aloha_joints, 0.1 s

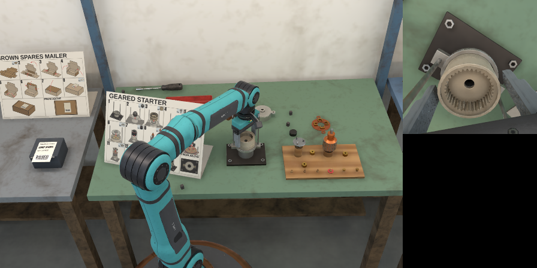R joints 55 -11 117 0 74 -79, 331 -383 100, 0 0 -100, -40 92 0, 84. Base. Camera -911 141 1391, 71 -19 -68, -33 -94 -7
[0.957, -0.197, 2.046, 0.001, 1.293, -1.372, 0.76, 0.000, 0.000, 0.000]

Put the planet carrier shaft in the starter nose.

[0.956, -0.201, 2.026, 0.001, 1.317, -1.371, 0.76, 0.000, 0.000, 0.000]
